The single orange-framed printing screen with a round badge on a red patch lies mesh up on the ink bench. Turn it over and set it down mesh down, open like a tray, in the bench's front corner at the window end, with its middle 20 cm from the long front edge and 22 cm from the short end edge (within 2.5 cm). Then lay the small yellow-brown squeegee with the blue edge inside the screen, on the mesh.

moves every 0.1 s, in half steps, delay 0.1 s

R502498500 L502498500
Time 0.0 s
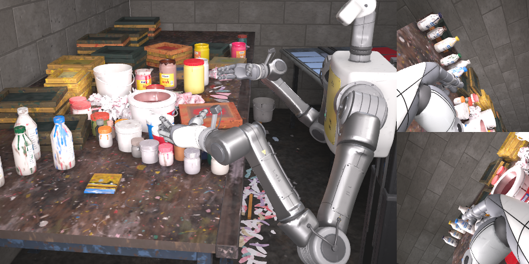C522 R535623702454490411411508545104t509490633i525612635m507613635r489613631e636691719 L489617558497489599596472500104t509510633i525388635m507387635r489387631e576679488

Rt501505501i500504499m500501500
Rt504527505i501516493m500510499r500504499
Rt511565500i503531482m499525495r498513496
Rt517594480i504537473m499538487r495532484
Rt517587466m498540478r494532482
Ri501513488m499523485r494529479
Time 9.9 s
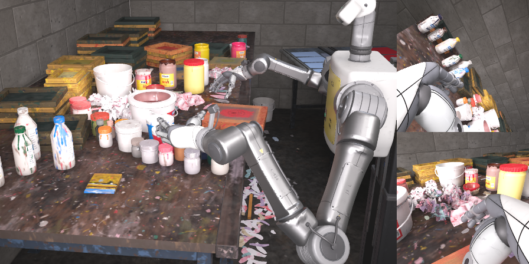C522 R524665771443577471445491583088t510499634i525605636m506602635r489601631e650652750 L487618557497494600596473501104t509510633i525388635m507387635r489387631e575678487

R573508524466508510500t502509500i500491500m500489500r500489500 L453518470468500508500
R581510524465510512500t501509500i500491500m500489500r500489500e552534463 L450518468466502508500
R583512522463510512500t502510500i500491500m500489500r500489500e550540458 L448520466464502508500
R585514522463510514500t502510500i500491499m500495500r500495500 L448520466464502508500
R585516520463508514500t501509500i500491500m500495500r500496500 L450520466464502508500
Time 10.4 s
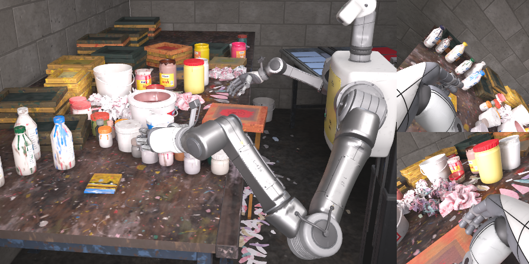C522 R546668777432557454453515587055t513515634i525589636m506585636r489583631e666661739 L472625549498526596598482506104t509510633i525388635m507387635r489387631e566663480

R585518518463508516500t500503500i500496500m500496500 L452518466464502508500
R585520516465508516500t500503500i500495500 L452516462464502508500
R585524512465510518500t500502500i500498500m500499500 L452518462466504508500
R583528510465510520500t501510498i500493499m500497499 L452518462466504508500
R580532508465508520500t500500499i500499500m500499500 L454518462464504508500
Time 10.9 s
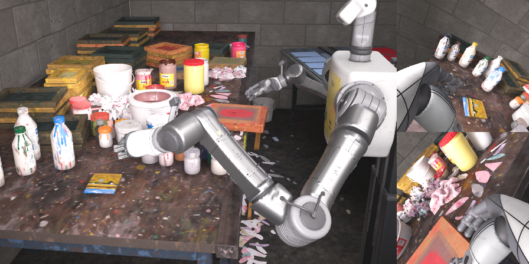C522 R565672780422532446456534583044t514521634i524582636m506581635r489582631e674669728 L461631540499552586599490507104t509510633i525388635m507387635r489387631e559653477

R576536506467508520500t500499500i500499500 L456518462464504508500
R572538504467508522500m500501500 L456518460464506508500
R566540501467508522500m500501500 L456518460464506506500
R560542497467508522500 L456516458464506506500
R554544491467508524500e488542451 L458516458464506506500
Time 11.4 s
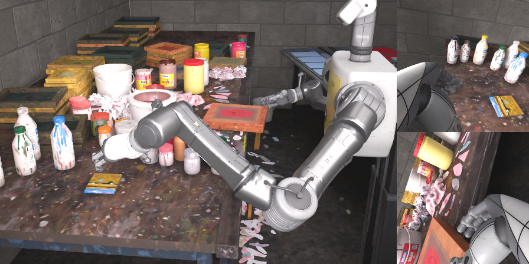C522 R583680782415501447454549574043t514521634i525580635m506580635r489582631e677679714 L448637529500576565600497503104t509510633i525388635m507387635r489387631e551642478

R547544488467506524500e482542453 L458516458464506506500
R539544484469506526500e480538455 L458516460466506506500
R533544480469504526500e478534457 L460516460466508506500
R525544475471504527500 L464514460466508506500
R515540471471502527500 L466512464468508504500
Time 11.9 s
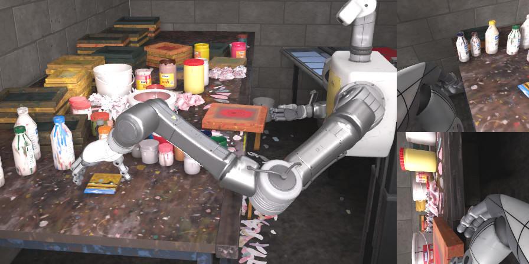C522 R594692778416465458445558560043t514521634i525580635m506581635r489582631e672691700 L436643516500593537600502496104t509510633i525388635m507387635r489387631e541632483

R504538468471502527500 L475510473476504503500
R498534464471500529500 L485506483484502503500
R490528460473498531500 L496502492492502502500
R484522461475498531500
R476516459475498531500 L502498500
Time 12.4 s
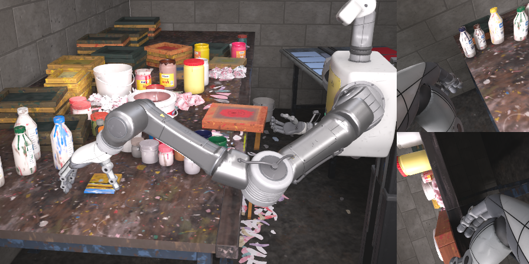C522 R594698770428438469432555548043t514521634i525580635m506581635r489582631e664698691 L432645511500597525600502492104t509510633i525388635m507387635r489387631e538629485

R472514457476496533500
R468510456478494533500
R466506456478494533500
R462504456478494533500
R458502454478494533500
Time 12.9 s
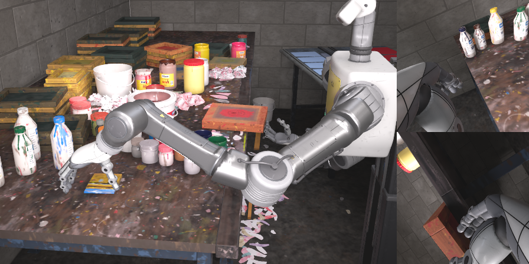C522 R587700760451415483416542534043t514521634i525580635m506581635r489582631e652704680 L432645511500597525600502492104t509510633i525388635m507387635r489387631e538629485

R456500454480494535500
R456498454480494535500
R460496458481494531500
R462496462483494529500e458506466
R473498473487496521500e475502479
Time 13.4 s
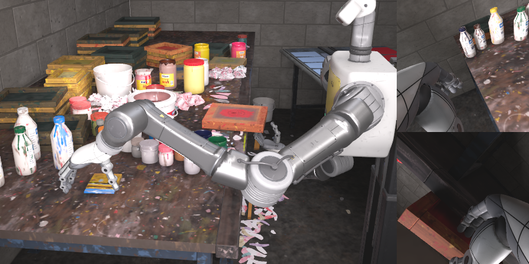C522 R576700748478402498405521524043t514521634i525580635m506581635r489582631e637708668 L432645511500597525600502492104t509510633i525388635m507387635r489387631e538629485

R483498483491496512500e487500489
R494498492496498506500e496500496
hold
R502500502
hold
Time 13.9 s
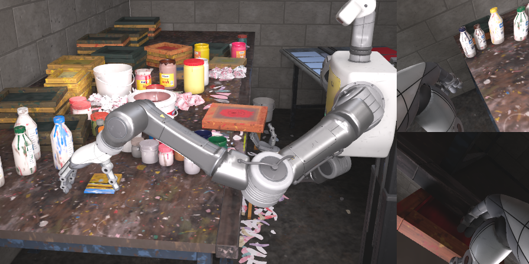C522 R573699745487401503403513521043t514521634i525580635m506581635r489582631e634708665 L432645511500597525600502492104t509510633i525388635m507387635r489387631e538629485

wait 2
R502500504 L504496504
R502502504
hold
R502500502
hold
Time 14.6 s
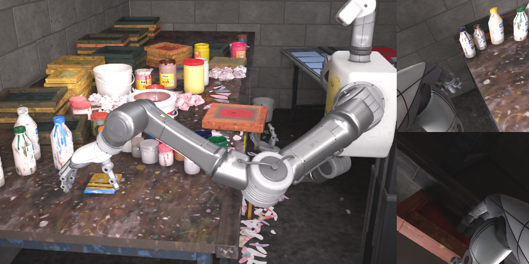C522 R573700746487401503403514521043t514521634i525580635m506581635r489582631e634708666 L432645511500597525600502492104t509510633i525388635m507387635r489387631e538629485

hold
R500490504
R498480504e510500502
R498470504e522498501
R500468502e530498501 L504496502
R502470502e526498501
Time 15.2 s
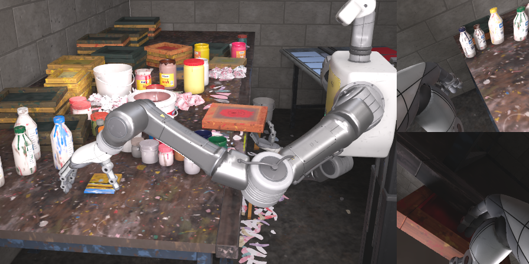C522 R573695746487401502403514521043t514521634i525580635m506581635r489582631e636708666 L432645511500597525600502492104t509510633i525388635m507387635r489387631e538629485

R502476500e520498501
R502486500e510498500
Re504500500
hold
Rt500501500i500498500m500498500r500498500
Rt501504500i500495500m500495500r500495500
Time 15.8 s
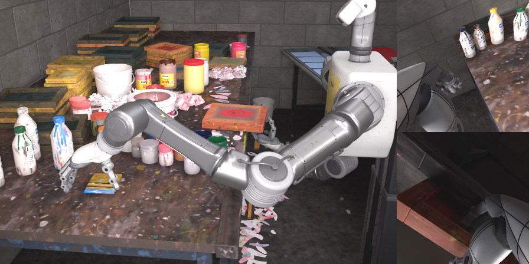C522 R573691746487401503403514521043t514521634i525580635m506581635r489582631e641708666 L432645511500597525600502492104t509510633i525388635m507387635r489387631e539629485

Ri500495500r500495500
Rt501504500i500495500m500495500r500495500
Rt501504500i500495500m500495500r500495500
Ri500495500m500495500r500495500
Rt500503500i500495500m500495500r500495500
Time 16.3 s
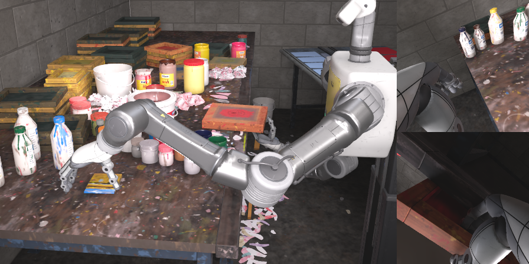C522 R573691746487401503403514521031t515526634i525574636m506574635r489575631e641708666 L432645511500597525600502492104t509510633i525388635m507387635r489387631e539629485

Rt500503500i500495500m500495500r500495500
Rt501503501i500499500m501500500r500495500
Rt500499500i500499500m500499500r500499500
Rt501514496i499492497m500496498r500498499
Rt503527491i498484495m499491497r500495498
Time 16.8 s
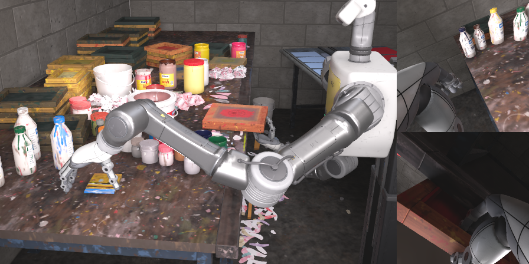C522 R573691746487401503403514521026t515528635i525570636m507570636r489570632e641708666 L432644511500597525600502492104t509510633i525388635m507387635r489387631e539629485

Rt504537485i498479492m499489496r500494498
Rt504535486
Rt504536485i498479492m500489496
Rt504536485r500494498
Rt504536485
R500498502t504535485
R500490502t504535485
R502478502t504536485e514498501
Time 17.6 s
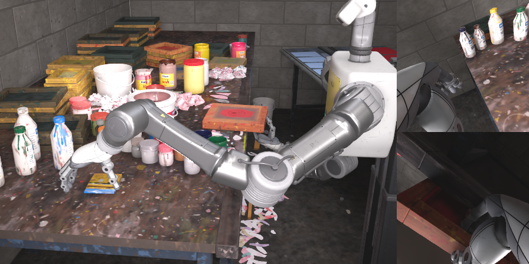C522 R573691746487401503403513521021t515531634i525568635m507568635r489569631e641708666 L432645511500597525600502492104t509510633i525388635m507387635r489387631e539629485

R502464500500500502500t503536485e524496503
R502450500500500504500t503536485e520496501
R498432502500500506500t504536485r500495499
R496420502502500510500t504536485r500496499
R492406502503500516500t504537484
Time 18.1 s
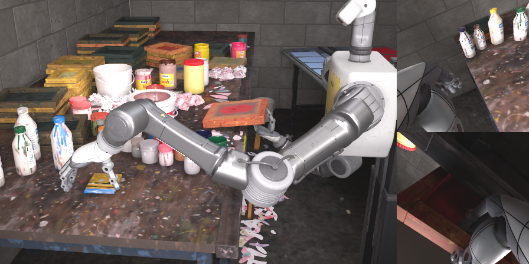C522 R572679747489401502403511521021t515530634i525567635m507567635r489567631e645707665 L432644512500597525600502492104t509510633i525388635m507387635r489387631e539629485

R488396503503500518500t504538484i497481493
R480392497500496508500t504538484m500492497
R471394489498490494500t504538484i497483494
R467398486493488484500t504538484e527496523
R461400486493490482500t504539484e530494535
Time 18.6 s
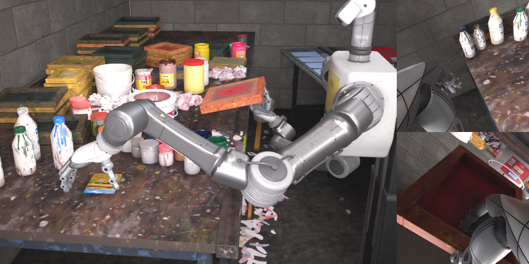C522 R566653746491400503402510517021t515529634i525566634m507566634r489567630e643707665 L432645512500597525600502492104t509510633i525388635m507387635r489387631e539629485

R455402484493490482500t504539483i498482493
R449406482493492484500t504539483r500498500
R445410479493492484500t504539483
R443412475495492486500t504539484
R440414469497492488500t504539484i497483494r500496499
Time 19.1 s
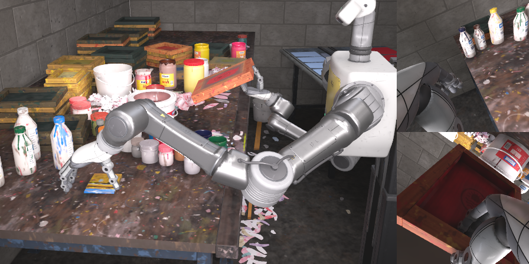C522 R553630741474404508404527509021t515529634i526565634m507567634r489567631e649705678 L432645512500597525600502492104t509510633i525388635m507387635r489387631e539629485

R438420467498492490500t504539484
R440430465498492492500t504539483
R446440467498492494500t504539483
R461456474500494496500t504539483
R477472483500496498500t504539483
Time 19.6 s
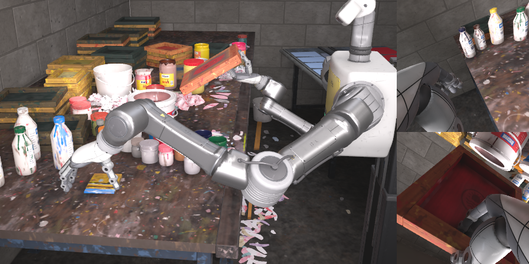C522 R537612733464407509407536502021t515529634i525566634m507567634r489567631e646699701 L432645512500597525600502492104t509510633i525388635m507387635r489387631e539629485

R492486490t504539483
Rt504539483
Rt504539483
Rt504539483
R500494500t504539483
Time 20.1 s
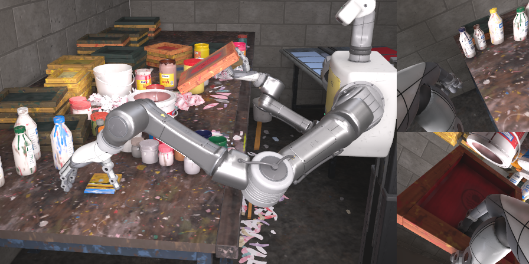C522 R535611731463408508407538500021t515529634i525566634m507567634r489567631e645697707 L432644512500597525600502492104t509510633i525388635m507387635r489387631e539629485

R492488494500498504500t504539483
R483478485500496504500t504539483m499492498
R464462470500494500500t504539483
R450448456500492496500t504539483
R439438445500490494500t504539483r500496499
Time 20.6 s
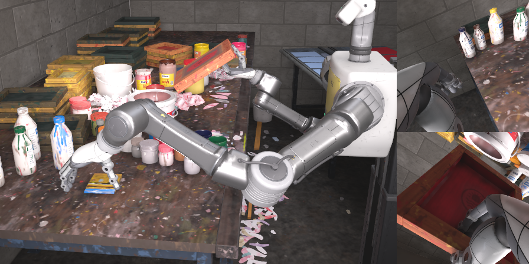C522 R527604725460408507408539497021t515529634i525566634m507567634r489567631e639692718 L432644512500597525600502492104t509510633i525388635m507387635r489387631e539629485

R435434435500488492500t504539483
R434432429500488490500t504539483
R438432425500486490500t504539483
R440434421499486486500t504539483e398390581
R440436419501488482500t504539483e393378571
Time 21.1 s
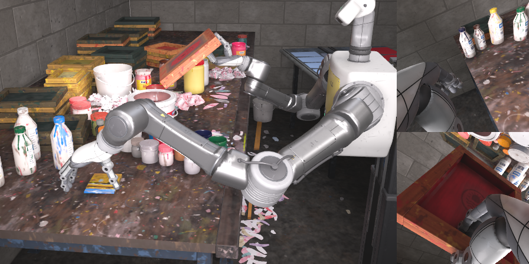C522 R510589707450413503414549487021t515529634i525566635m507567634r489567631e617668742 L432644512500597524600502492104t509510633i525388635m507387635r489387631e539629485

R440440419501490474500t504539483e389364559
R440446423502490468500t504539483e392356543
R447456431504494464500t504539483r500495498e401356527
R455466442504498462500t504539483e412368510
R464476452502500462500t504539483i497481493e424384498
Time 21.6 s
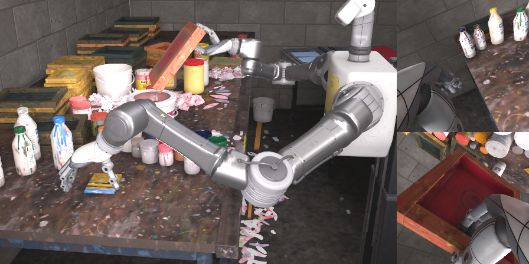C522 R495580690430429498430570484021t515529634i525566635m507567635r489567631e596640752 L432645512500597524600502492104t509510633i525388635m507387635r489387631e539629485

R470484459502502460500t504539483e431400491
R476490465502504460500t504538483e437414485
R482496467502504460500t504538484e439424477
R488498469500504462500t504538484e443432475
R494502468500504462500t504538484e447440471 Le496496504
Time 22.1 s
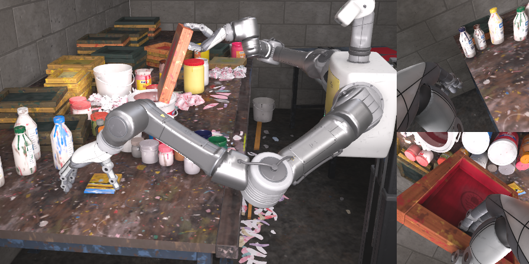C522 R487579680409459500459590487021t515530634i525567635m507568635r489568631e580614750 L432644512500597525600502492104t509510633i525388635m507387635r489387631e539630485

R500506466500504462500t504537484m500490496e448444466
R506506464500504460500t504537484e446450463
R512504461500504460500t504537484i497479492
R516506459500504460500t504536484
R522508455498504462500t503536485
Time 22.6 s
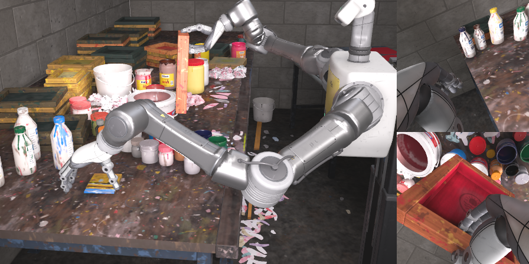C522 R487583671400493503493599489021t515531634i525568636m507569635r489569631e567599742 L432645512500597525600502492104t509510633i525388635m507387635r489387631e539629484

R526508453498504460500t503536485
R528510451498506460500t503535485i497478491e464440454
R529510447498506460500t503535485m499488495e478420455
R531512446494508460500t503535485e486418457
R531514446492510460500t503535485e488428457
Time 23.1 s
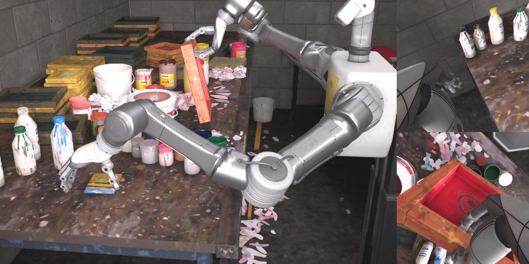C522 R493588658404528508527595487021t516532633i525569636m507569636r489569632e557584730 L432645512500597525600502492104t509510633i525388635m507387635r489387631e539629484

R528518449490512462500t503534485i497477491e478450451
R524524451488514465500t503534486e468478452
R518526453484518467500t503534486e464496454
R514530457482522469500t503534486e466504458
R510530459483524471500t503533486i496476490e468508460
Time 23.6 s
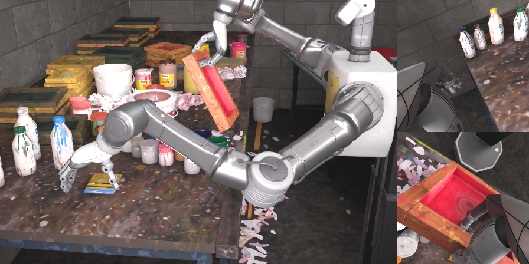C522 R499596645420557516552581473020t516532633i526569636m507570636r489570632e552572719 L432645511500597525600502492104t509510633i525388635m507387635r489387631e539629484

R508532462483526473500t503533486m499487494e470512463
R506534464483528475500t502533486e472518469
R502534464481528477500t502533486e475522473
R498536466481528477500t502533486m499486494r500491497e475528475
R496538466481530479500t502533486e477528477
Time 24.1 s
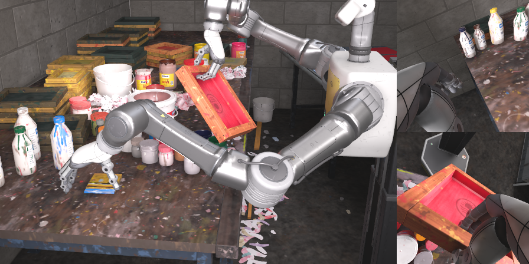C522 R501606635439576523559563449020t516533633i525569636m507570636r489570632e545575711 L432645511500597525600502492104t509510633i525388635m507387635r489387631e539629484

R494538466481532479500t502533487e479530481
R494538466481530481500t502533487e481530483
R494540468481530481500t502533487e481534485
R492542466481532481500t502533487
R490542466479532483500t502533487e479552485
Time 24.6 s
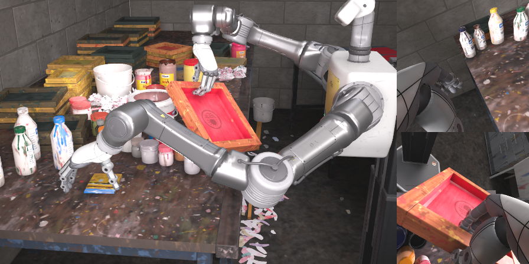C522 R499618626461588526550544425021t516532633i525569636m506570636r489570632e540582706 L432645511500597525600502492104t509510633i525388635m507387635r489387631e539629484

R488542467479532483500t502533487
R486544467479532485500t502533487
R486544467477532485500t502533487
R486546465477532485500t502533487
R482546465477532487500t502533487
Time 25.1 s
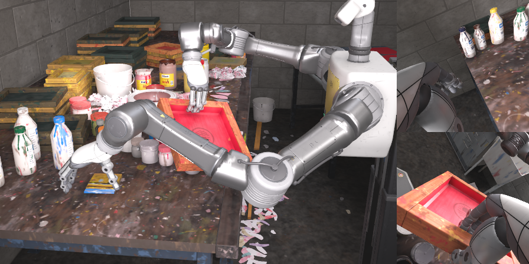C522 R495632615483597519528523407021t516532633i525569636m506570636r489570632e535596702 L432645511500597525600502492104t509510633i525388635m507387635r489387631e539629484

R480548463475532487500t502533487
R480548463473532489500t502533487
R480548463472530491500t501533487r501491497
R478546465472530493500t501533487
R480542467470526495500t501533487e504558506
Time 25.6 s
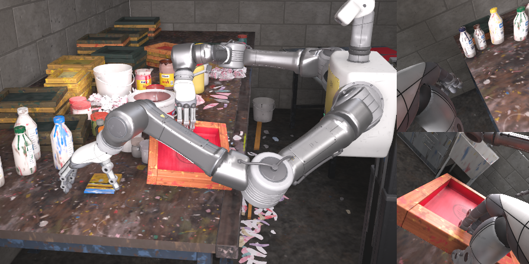C522 R490644605496600504504504400021t516532633i525569636m506570636r489570632e534606702 L432645511500597525600502492104t509510633i525388635m507387635r489387631e539629484

R484536469472524497500t501533487
R489524479478518499500t501533487
R493512486484510501500t501533487
R498502494488504503500t501533487m500486493
Rt501533487
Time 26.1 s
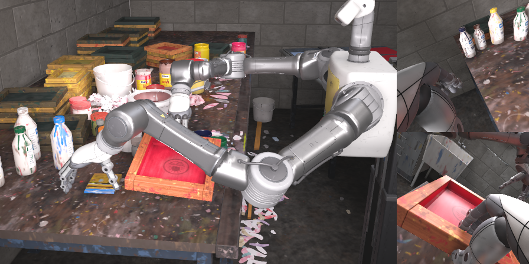C522 R486652598498599489488489401021t516532633i525569636m506569636r490570632e535617702 L432645511500597525600502492104t509510633i525388635m507387635r489387631e539629484

Rt501533487
Rt501533487
R504494502494500500500t501533487
Rt501533487
R504502504t501533487
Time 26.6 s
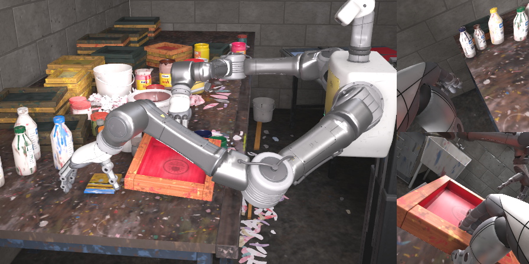C522 R486653598498599487487487402021t516532633i525569636m507569636r490570632e535618703 L432645511500597525600502492104t509510633i525388635m507387635r489387631e539629484

R504514504t501533487
R504530504t501533487
R504546504498500500500t501533487
R504554506500500500500t501532487
R504556506502500500500t501532487
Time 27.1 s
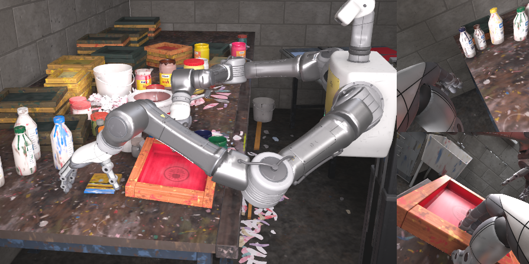C522 R486661598498599488487488402021t516532633i525569636m507569636r490570632e536622703 L432645511500597525600502492104t509510633i525388635m507387635r489387631e539629484

R504556506502500500500t501533487
R506556506502500500500t501533488
R506554508504500500500t501533488e500520490
R504554508504500500500t501533487
R504546508502500502500t501533487
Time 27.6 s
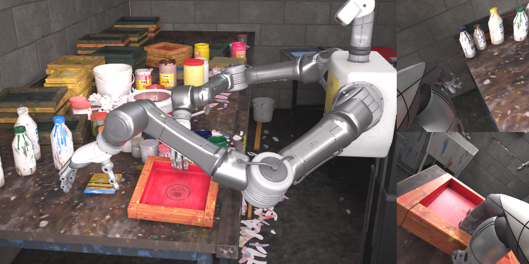C522 R487676600499600493487493401021t515531634i525568636m507569635r490569632e537629702 L432645511500597525600502492104t509510633i525388635m507387635r489387631e539629484

R504540506t501535486
R504530506500500500500t502536486i497479491m499489495r500494498
R504526504502500500500t502536486
R504520504t502537485i497480492
R504516504502498502500t502537485
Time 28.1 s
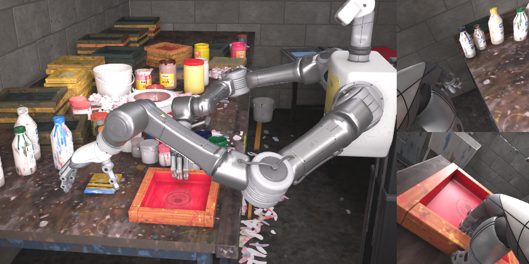C522 R487687601499600495487495401021t515529634i524566634m506566634r490567631e538634701 L432645511500597525600502492104t509510633i525388635m507387635r489387631e539629484

R502510504t502538485i498481493r499496499
R502502502504500500500t502538485m500491497
R502498502t502538485
Rt502538485r500496499
Rt502538485
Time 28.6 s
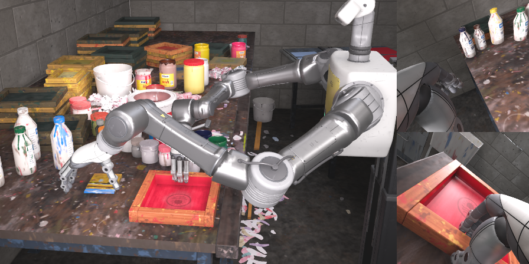C522 R487688601499600496487496401021t515529634i524566635m507566634r489566631e538635701 L432645511500597525600502492104t509510633i525388635m507387635r489387631e539629484

Rt502538485 Lt500501500i500498500
Rt502538485 Lt499508497i500490495m500494497r500498499
Rt502538485 Lt498519491i500481489m500487492r500489494
Rt502538485 Lt497524486i500474481m500479485r500479486
Rt502538485 Lt498522485i500480483m500479484r500478484
Rt502538485 Lm500482485r500481484
Rt502538485 Lt499510491i500494493
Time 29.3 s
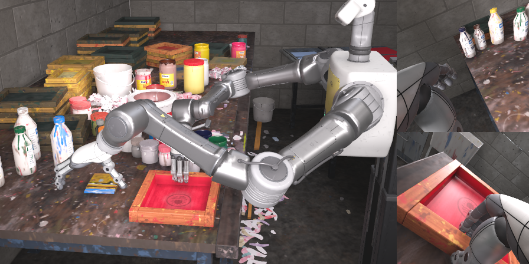C522 R487688601499600496487496401021t515529634i524566635m507566634r489566631e538635701 L432645511500597525600502492104t506529624i525364619m507368622r489368619e539629484

Rt502538485 Lt500504496m500495495r500494493
Rt502538485
Rt502538484m499492497
Rt500520494i499491497m500496498r500498499 L502498510t500499500i500505504m500504504r500504505
Rt500500501i500499500m500499500r500499500 L499502522498500500500t501495503i500508508m500508508r500508508
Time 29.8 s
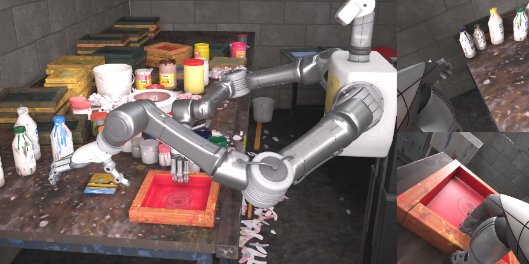C522 R487688601499600496487496401021t515529634i524566635m507566634r489566631e538635701 L432645511500597525600502492104t506538616i525358612m507357612r488357608e539629484

Rt500499500i500501500m500501500r500501500 L498508538t501493506i500511510m500511510r500511511
Rm500501500 L497510554496500500500t501489510i500511510m500511510r500512510
Rt500501499i500501500m500501500r500502500 L495512564t501488508i500512509m500511509r500512509
Rt500500499i500501500m500502500r500502500 L493514568496500500500t501489505i500512508m500511508r500511508
Rt499496499i500505500m500505500r500505500 L493516566t501490504i500506504m500506504r500505504
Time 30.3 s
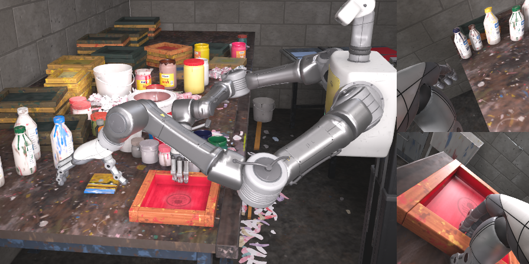C522 R487688601499600497487497401025t514526635i524567635m507568634r489568631e538635701 L431647521500597523600502492104t507528625i525372625m507371626r489372622e536631488

Rt499495499i500511500m500509500r500509500 L495516566496500500500i500505503m500506503r500505503
R502494502t499494500i501512500m500511501r500511500 L495516566i500502502
R502482502t499497500r500509500 L493516568496500500500t499507497i500502501r500502501
R504468504t500499500 L493516566t498493502i500509503m500506501
R504456504498500500500 L493516566496500500500t500501498i500501500m500500501
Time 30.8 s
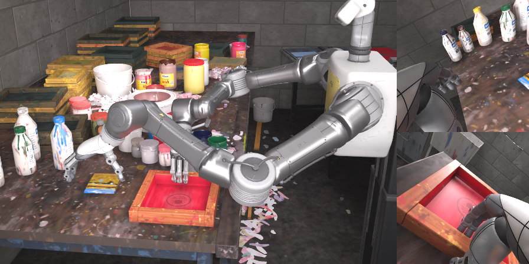C522 R487687601499600497487497401043t514520634i524580635m507579635r489579631e538634701 L428652538500598520600501493104t508519629i525380631m507380631r489380627e531635497

R504442508496502500500t500501500 L495516566t500500499m500499500
R505428514496504502500 L495516566496500500500t500502499
R505416526494504502500 L495518566t500492502i500501500m500502500
R506406536490506502500e512456543 L495518566t500481505i500508502m500505501
R508400548484508503500 L493518566498500502500t500499500i500499499m500500501
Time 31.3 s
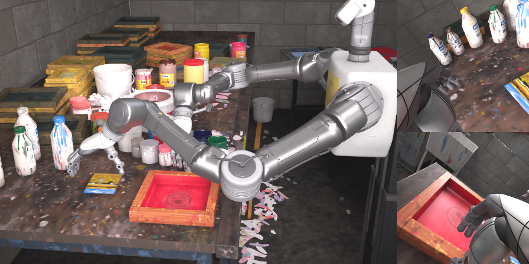C522 R487672604498600494485494401043t514521634i525580635m507580635r489581631e538627706 L426657555500599517600501493104t508517629i525382631m507381631r489379627e526638507

R511402558482510503500 L493518566496500502500t499497501i500501500m500501500
R513412569480512503500 L495518564t499510497i500494499m500496499
R514420579478514503500 L495520566498500500500t499506499m500498499
R512434582478514505500 L495520564498500500500
R512446582478514505500 L495520564496500500500
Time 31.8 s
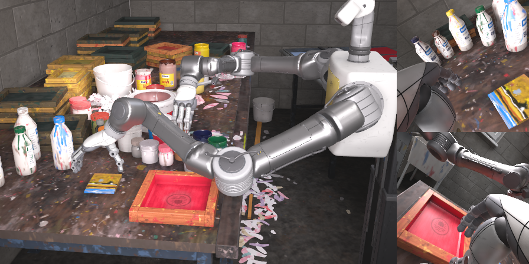C522 R489648619493597479476478406043t514521634i525581635m507580635r489581631e548619724 L424663571500599515600501493104t508515630i525381631m507381631r489379627e522640518

R511462568480512503500 L495522562
R508476548486508503500 L493522562
R505488526494504500500 L493524560498500502500
R502496508498502500500 L493526558
L495526558
